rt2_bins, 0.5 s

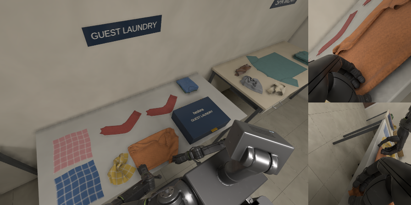R 278 -55 10, 42 1 -91, 0 100 1, 16, tips 13 25 105, 18 52 106, 3 54 105, -10 53 103, -23 56 92. L 324 200 14, 5 0 -100, -99 9 -5, 21, tips 13 -23 104, 18 -57 105, 3 -56 105, -11 -56 102, -23 -57 91. Base. Camera 86 314 1116, 54 -34 -77, -49 -87 5

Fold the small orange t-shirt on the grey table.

0 128 129 128 128 128 128 255 128 134 128 128 121 128 128 123 128 128 122 128 128 122 128 131 128 128 128 128 128 228 128 125 128 128 132 128 128 132 128 128 134 128 128 133 128 128 128 128
